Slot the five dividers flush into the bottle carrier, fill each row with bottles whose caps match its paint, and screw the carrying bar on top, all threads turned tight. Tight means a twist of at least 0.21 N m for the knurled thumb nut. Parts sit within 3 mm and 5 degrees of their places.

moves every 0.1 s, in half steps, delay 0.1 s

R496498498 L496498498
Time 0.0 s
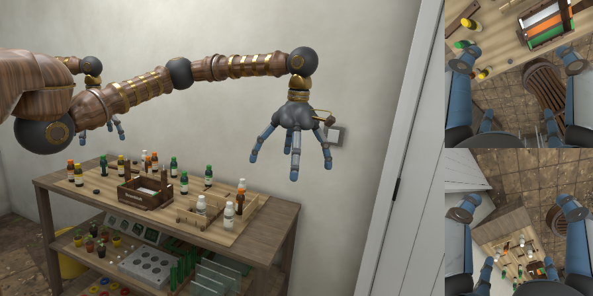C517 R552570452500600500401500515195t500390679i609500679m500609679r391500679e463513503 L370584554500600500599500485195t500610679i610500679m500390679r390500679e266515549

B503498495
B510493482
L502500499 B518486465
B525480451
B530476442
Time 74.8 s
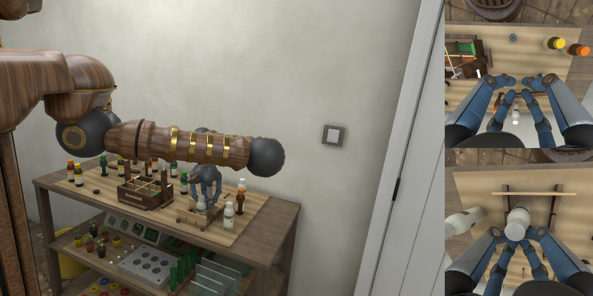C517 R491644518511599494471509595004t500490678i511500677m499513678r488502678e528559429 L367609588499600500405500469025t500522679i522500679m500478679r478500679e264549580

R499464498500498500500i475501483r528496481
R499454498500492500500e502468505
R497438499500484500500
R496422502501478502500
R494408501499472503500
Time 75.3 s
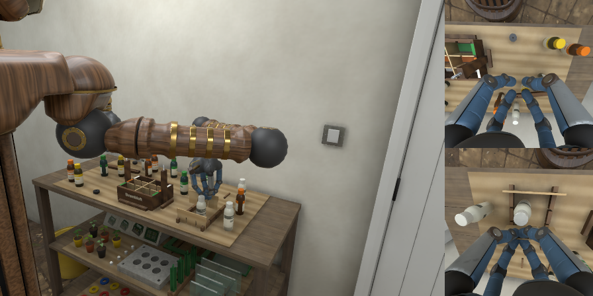C517 R491631518511599495465509593003t500490678i511500677m499513678r488502678e529551428 L367609588499600500405500469025t500522679i522500679m500478679r478500679e264549580

R488404503499468503500e501446506 Le505504502
R480408509501468502500e498446514
R470416516501466502500i475502483m503473481r528495481e496458526
R461424520499466503500e494462536
R454432525499466503500
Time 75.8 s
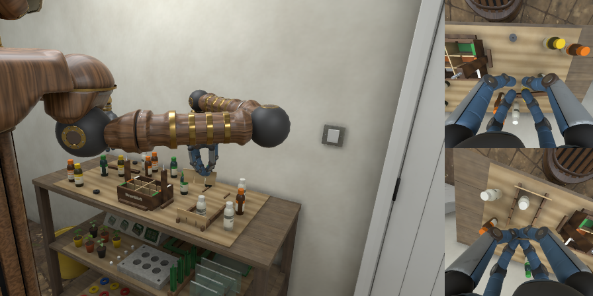C517 R487606521510599499439507579003t500490678i511500677m499513678r488502678e529537429 L367609588499600500405500469025t500522679i522500679m500478679r478500679e264549580

R445442529501466502500
R436450533501466502500
R427460537500466500500r528494481e485480574
R419470540500468500500e478480584
R415480544501468502500e473490588
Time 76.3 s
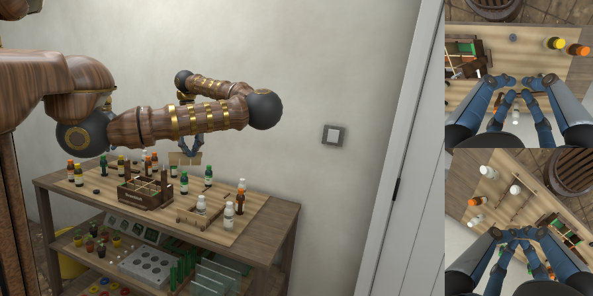C517 R473592529509600502418506557003t500490678i511500677m499513678r488502678e526529444 L367609588499600500405499469025t500522679i522500679m500478679r478500679e264549580

R413490545501468502500e470498590
R415498544503468501500e465504590
R417510541503468501500t499519488m504473481r528493481e465510583
R424522536503468501500e467518574
R436536533502466499500e471524563
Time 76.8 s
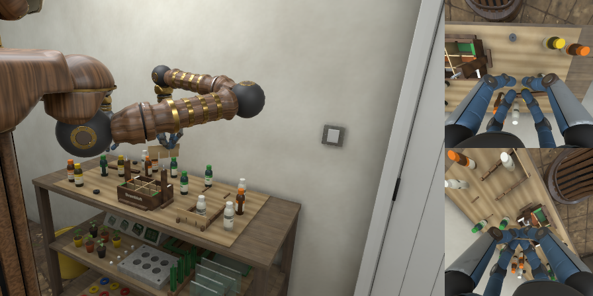C517 R447589543508600505403506525003t500490678i511500677m499512678r488502678e517527468 L367609588499600500405500469025t500522679i522500679m500478679r478500679e264549580

R446548526502466499500
R456562519503466501500
R467574514504466500500t499520488i475503483r528492481
R480582509504468498500e494546516
R490588502504470498500e500546504
